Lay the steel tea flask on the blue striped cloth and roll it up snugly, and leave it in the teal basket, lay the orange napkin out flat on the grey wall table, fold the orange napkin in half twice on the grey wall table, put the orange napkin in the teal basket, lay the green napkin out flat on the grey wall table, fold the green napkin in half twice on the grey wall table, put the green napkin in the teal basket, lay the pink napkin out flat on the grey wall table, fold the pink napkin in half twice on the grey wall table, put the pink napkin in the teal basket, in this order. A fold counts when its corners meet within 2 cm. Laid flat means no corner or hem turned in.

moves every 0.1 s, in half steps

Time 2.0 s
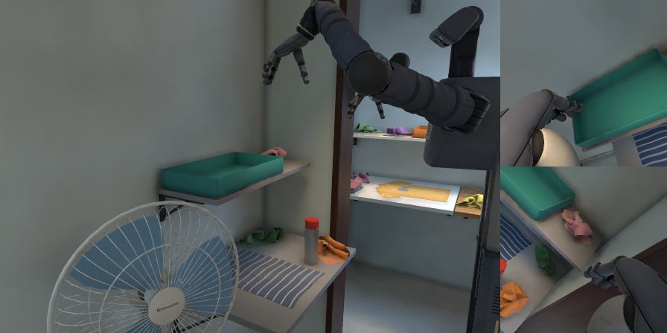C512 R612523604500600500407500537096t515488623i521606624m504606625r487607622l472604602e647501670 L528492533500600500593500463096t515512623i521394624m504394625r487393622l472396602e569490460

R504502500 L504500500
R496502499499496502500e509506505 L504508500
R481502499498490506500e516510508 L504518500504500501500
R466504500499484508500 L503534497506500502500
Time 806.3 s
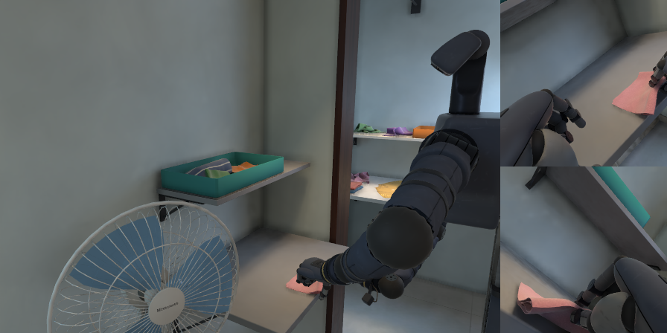C512 R561651531440560553449420532000t515539626i519553626m506545563r490541557l479541552e658619552 L545636485496593537555534423033t514486625i515420625m507456574r490460566l478461559e558555381

R484450513498500495500r499501499l500501499
R482452514496500494500r500502499
R479454515496500494500
R478456519496500494500
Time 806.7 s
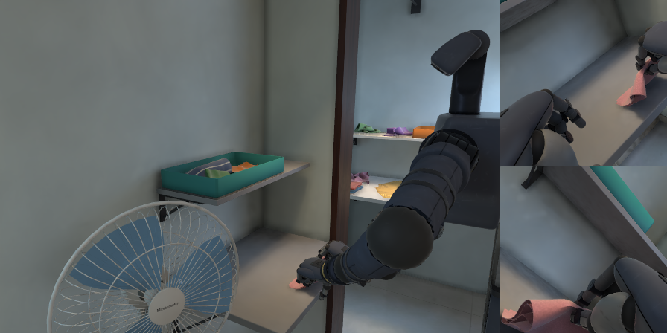C512 R557640535443564551445424535000t515539626i519553626m506545563r490543556l478542551e658619555 L545636485496593537555534423033t514486625i515420625m507456574r490460566l478461559e558555381

R478456519496500494500
R478454519496500494500e485496516
R480454518496500494500e483496515
R482454519496496494500e488494519
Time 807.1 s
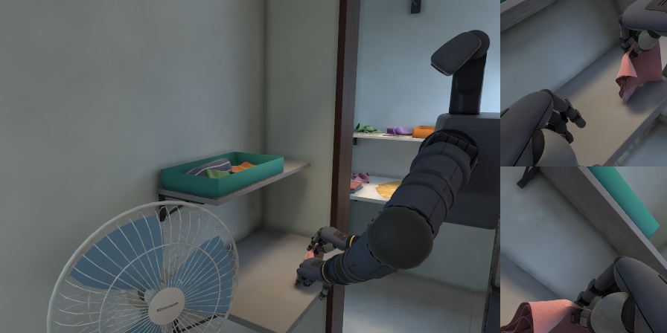C512 R552631539446569549441428537000t515539626i519553626m506545563r490543556l478542551e655618558 L545636485496593537555533423033t514486625i515420625m507456574r490460566l478461559e558555381

R486452518495490492500e494492526
R488450519497488492500e495492530
R489452517496488494500e493492529
R492460514496490494500
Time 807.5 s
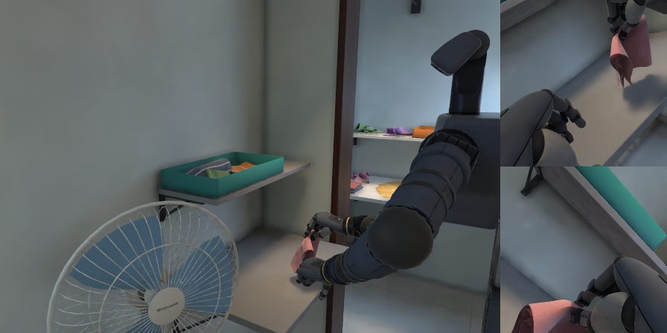C512 R549620542446573542434433534000t515539626i519553626m506545563r490543556l478542551e654616564 L545636485496593537555533423033t514486625i515420625m507456574r490460566l478461559e558555381

R496468509498492495500
R498482506
R499494502
hold
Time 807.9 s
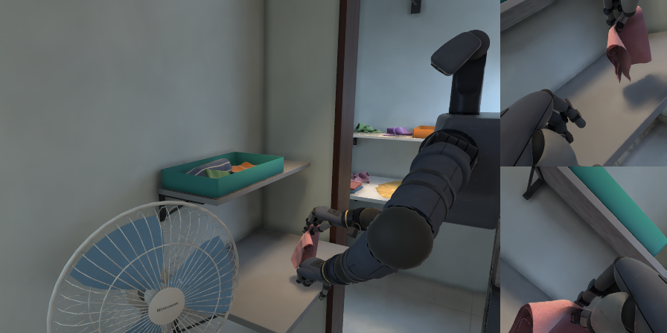C512 R549617543447575540432434533000t515539626i519553626m506545563r490543556l478542551e653615567 L545636485496593537555533423033t514486625i515420625m507456574r490460566l478461559e558555381

hold
hold
hold
hold
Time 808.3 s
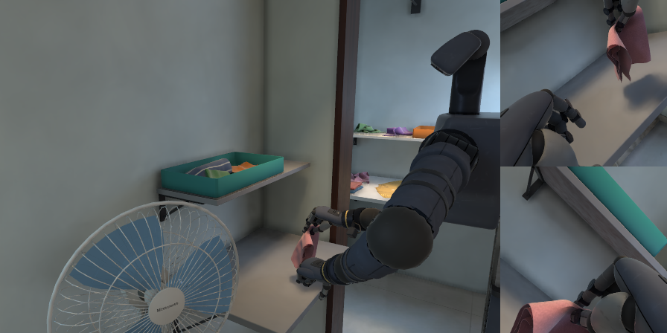C512 R549617543447575540432434533000t515539626i519553626m506545563r490543556l478542551e653615566 L545636485496593537555533423033t514486625i515420625m507456574r490460566l478461559e558555381

hold
hold
hold
hold
R499488502498498499500
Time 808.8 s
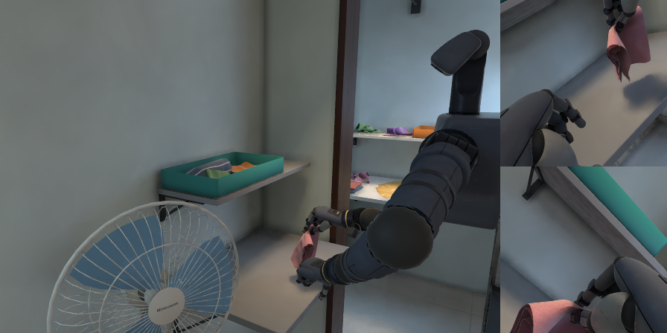C512 R549617543447575539432434533000t515539626i519553626m506545563r490543556l478542551e653615566 L545636485496593537555533423033t514486625i515420625m507456574r490460566l478461559e558555381

R499474504499494497500 L503500499501498503500
R497462507500492496500 L505500498501496503500
R498452512498492495500 L507502498501496503500
R498448512498490495500e480486524 L506502500500496504500
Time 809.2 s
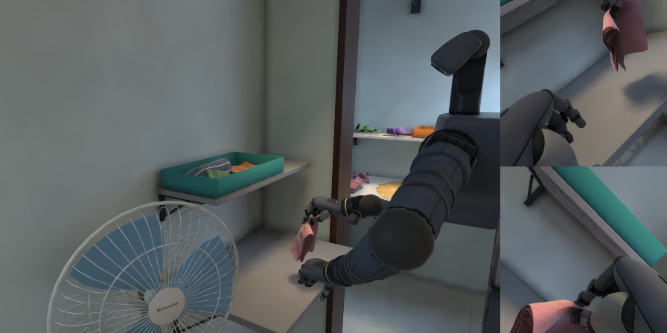C512 R548608545447577535428437530000t515539626i519553626m506545563r490543556l478542551e651614569 L546636484493592538556535425033t514486625i515420625m507456574r490460566l478461559e558555381

R496446511498490495500e475484527 L506502500500496504500
R496446509498490495500 L507502498501496503500
R496446509498490495500 L507502498501496503500
R499446508498488495500 L507500498500496504500
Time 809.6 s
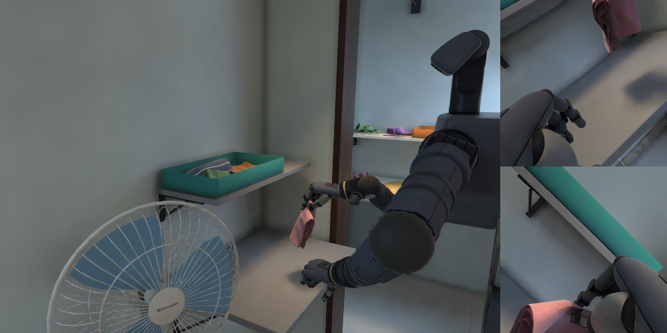C512 R547596547447580530424440524000t515539626i519553626m506545563r490543556l478542551e645611574 L547636484489592538558537427033t514486625i515420625m507456574r490460566l478461559e559556381

R499446508498488495500 L505500498500496504500
R498446510498488495500 L505502498501496503500
R498446510500488496500e468476526 L506502500501496503500
R501446509500488496500e468472528 L506502500502496505500
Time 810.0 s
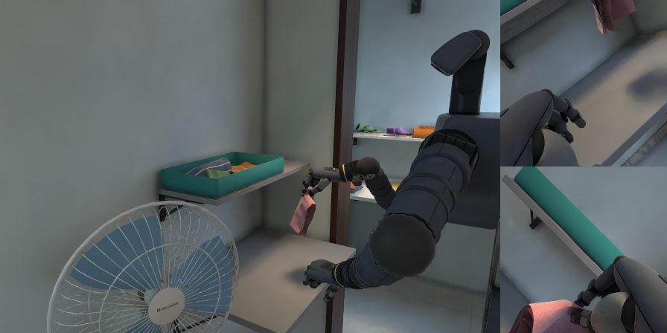C512 R547584548448582524419444517000t515539626i519553626m506545563r490543556l478542551e639606579 L548636484485591539559540429033t514486625i515420625m507456574r490460566l478461559e559558381

R501448509500488496500 L507502498500496504500
R501448509500488496500 L505502498500494504500
R501446509498488495500 L507502498
R501446509498486495500 L507502498501496503500
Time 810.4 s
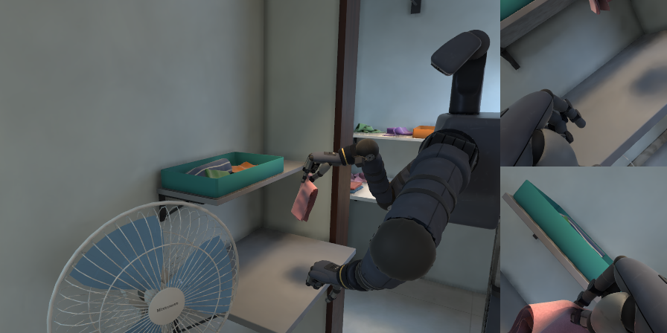C512 R547572550449584518416447510000t515539626i519553626m506545563r490543556l478542551e632600584 L549637483481590539560542432033t514486625i515420625m507456574r490460566l478461559e560559382

R499446508500486496500 L505502498500496504500
R498446510500488496500 L507502498500496504500
R498446510500486496500 L507502498503494503500
R499446508500484496500 L504502500502494505500
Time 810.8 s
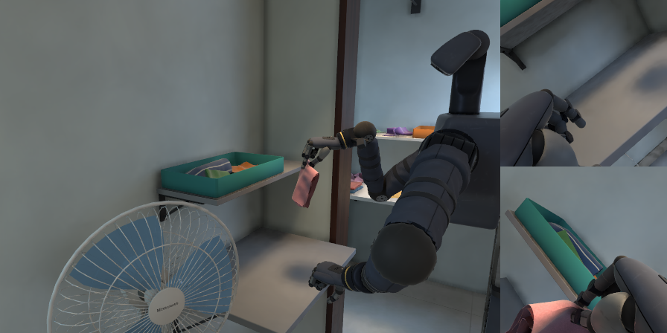C512 R547561552450586513414450501000t515539626i519553626m506545563r490543556l478542551e625593587 L551637483477589539561544435033t514486625i515420625m507456574r490460566l478461559e560562382

R498448510500482496500 L504502500500496504500
R498448510500480496500 L507500498500496504500
R498446510501480496500 L507500498500496504500
R496446509501480496500 L507502498501496503500
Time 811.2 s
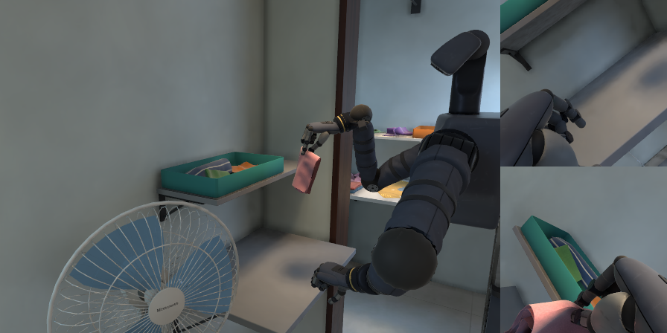C512 R547549554452587506413453487000t515539626i519553626m506545563r490543556l478542551e619584591 L552637483473588539562547437033t514486625i515420625m507456574r490460566l478461559e561564382

R496448509500480496500 L507504498501496503500
R496450509499480497500 L507502498500494504500
R496450511501480498500 L507502498500494504500
R494454510501480496500 L507502498502496505500
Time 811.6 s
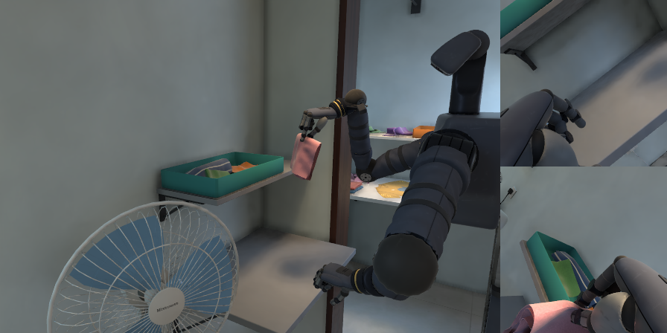C512 R546538556454589499415455473000t515539626i519553626m506545563r490543556l478542551e614575594 L553638482469587538563549440033t514486625i515420625m507456574r490460566l478461559e562566383

R494460510500480496500 L507502498502496505500
R492466510499480497500 L507502498501494503500
R491470512501480498500 L505502498500494504500
R491474512501480496500 L507502498500496504500
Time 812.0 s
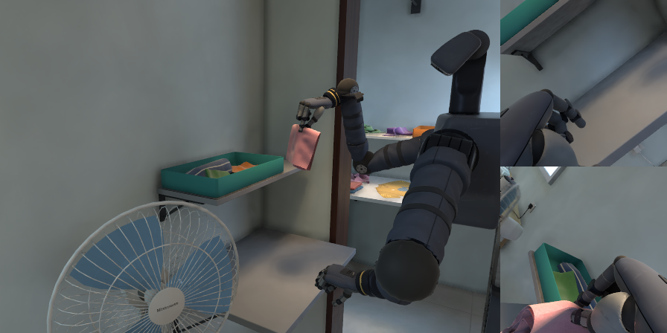C512 R544530558457590492419458460000t515539625i519553626m506545563r490543556l478542551e611568596 L554638482464585538563552443033t514486625i515420625m507456574r490460566l478461559e563569384

R489478513501482496500 L507502498501496503500
R486480514503482499500 L506502500502494505500
R483480515503480499500 L507502498
R482482514501480498500 L507502498500496504500
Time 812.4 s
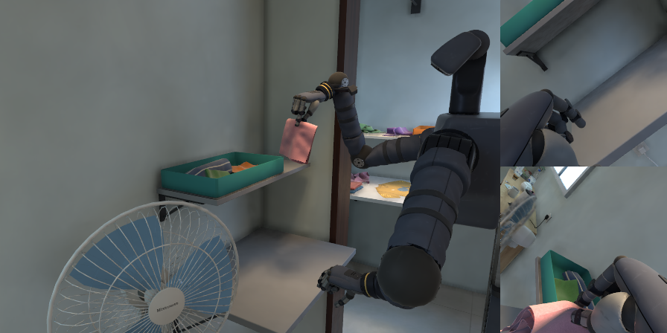C512 R541526561461591487425460447000t515539625i519553626m506545563r490543556l478542551e609562597 L556639481461584537564554445033t514486625i515420625m507456574r490460566l478461559e564572384

R481482516501480498500 L507502498500494504500
R478484517503480499500e495464509 L507502498501494503500
R478488517503480499500e501460515 L505502498500496504500
R478490519503480497500e497466507 L507502498500496504500
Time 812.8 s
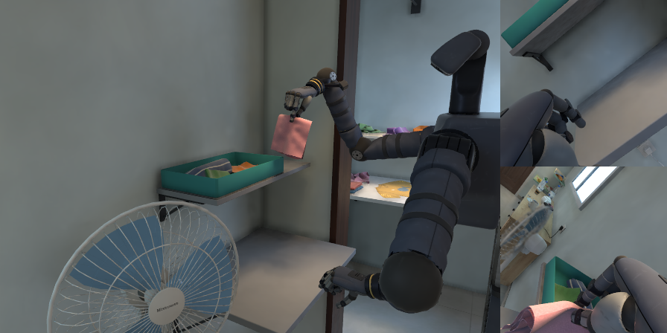C512 R536523564465592483433462436000t515539625i519553626m506545563r490543556l478542551e608555598 L557639481456582536564557448033t514486625i515420625m507456574r490460566l478461559e566575385

R476492518501482498500 L507502498502496505500
R480496514501484498500 L504502500501496503500
R486498509503490499500 L503502499501496503500
R492498505502496501500
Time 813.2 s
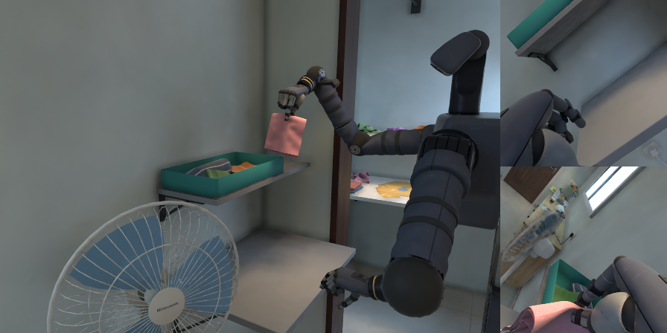C512 R532522567468593481440464429000t515539625i519553626m506545563r490543556l478542551e605550597 L557640481453581536564559451033t514486625i515420625m507456574r490460566l478461559e567577386

R499500502500498500500 L502500501500500500500
hold
hold
hold
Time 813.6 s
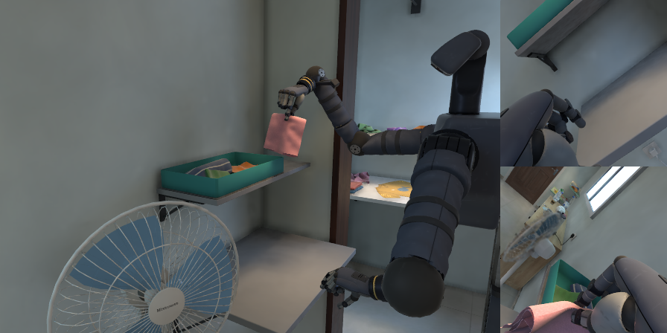C512 R532522567468593480440464428000t515539625i519553626m506545563r490543556l478542551e605550597 L558640481454581536564559450033t514486625i515420625m507456574r490460566l478461559e567578386

hold
hold
hold
hold
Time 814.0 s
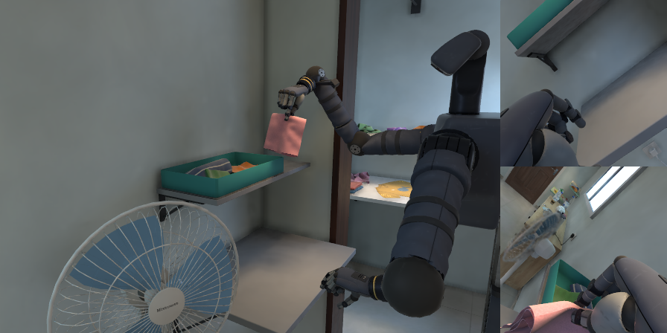C512 R532522567468593480440464428000t515539625i519553626m506545563r490543556l478542551e605550597 L558640481454581536564559450033t514486625i515420625m507456574r490460566l478461559e567578386

hold
hold
hold
hold
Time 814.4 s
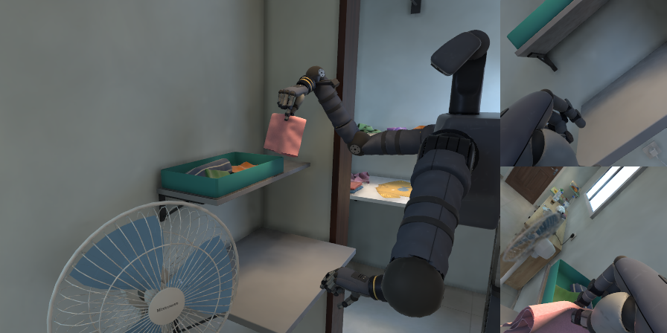C512 R532522567468593480440464428000t515539625i519553626m506545563r490543556l478542551e605550597 L558640481454581536564559450033t514486625i515420625m507456574r490460566l478461559e567578386

hold
hold
hold
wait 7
B508500503
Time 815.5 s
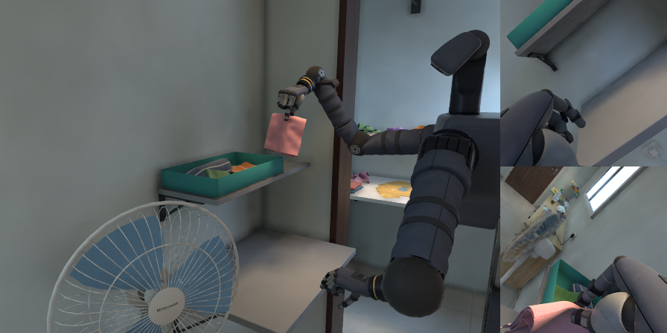C512 R532522567468593480440464428000t515539625i519553626m506545563r490543556l478542551e605550597 L557640481454581536564559450033t514486625i515420625m507456574r490460566l478461559e567578386

B522500509
B537500514
B548501518
B552501521
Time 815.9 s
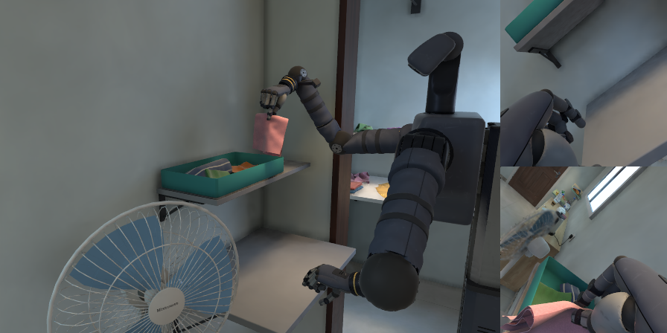C512 R513522570469593479444464426000t514539625i519553626m506545563r490543556l478542551e588550602 L543640485452581534566559454033t514486625i515420625m507456574r490460566l478461559e558578390

B549501519
B540501515
B526500510
R510494495 L508496497
